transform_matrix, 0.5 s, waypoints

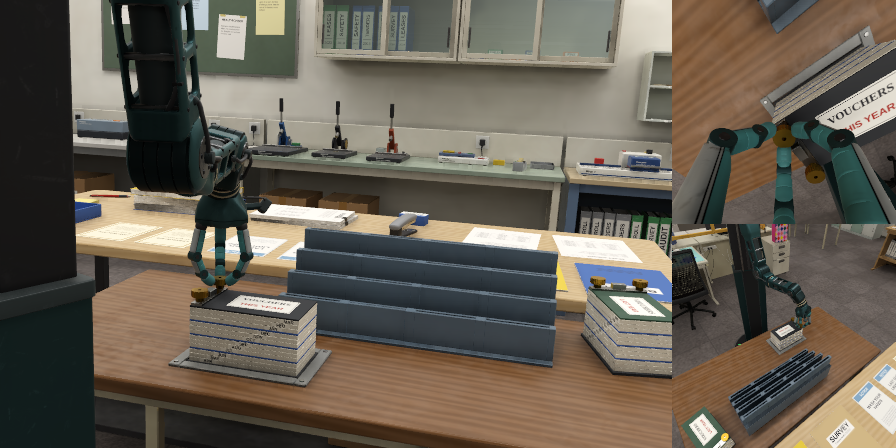R 437 229 129, -1 0 -100, -70 -72 1, 22, tips 0 -19 152, 16 9 152, -17 10 152. Base. Camera -414 -603 461, 81 56 -19, 58 -82 4
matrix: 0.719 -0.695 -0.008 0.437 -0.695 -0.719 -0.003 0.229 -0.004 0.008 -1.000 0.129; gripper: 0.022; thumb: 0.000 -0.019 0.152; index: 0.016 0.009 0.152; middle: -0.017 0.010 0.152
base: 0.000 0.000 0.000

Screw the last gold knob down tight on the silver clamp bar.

matrix: 0.825 -0.565 -0.007 0.437 -0.565 -0.825 -0.003 0.228 -0.004 0.006 -1.000 0.132; gripper: 0.031; thumb: 0.000 -0.025 0.152; index: 0.021 0.012 0.152; middle: -0.022 0.013 0.151
